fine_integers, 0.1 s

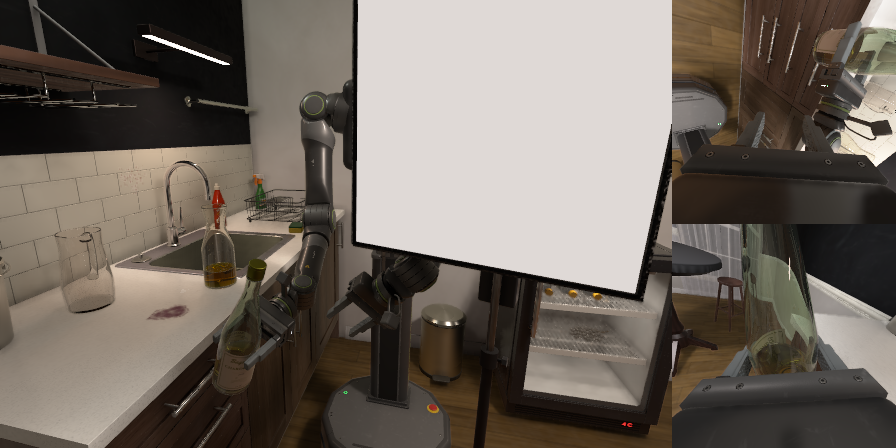R 676 -227 955, 91 -35 -21, -26 -90 34, 79. L 548 -37 971, -14 -71 -69, 20 -70 68, 55. Camera 1213 131 1359, -94 -26 -24, -26 96 -1
67629,-22661,95506,21507,-64,16278,7906,54831,-3713,97120,23408,1657,-2594,5488

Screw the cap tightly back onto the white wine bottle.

65817,-21522,90791,22075,1861,15514,6895,54791,-3689,97141,23406,1657,-2596,5487
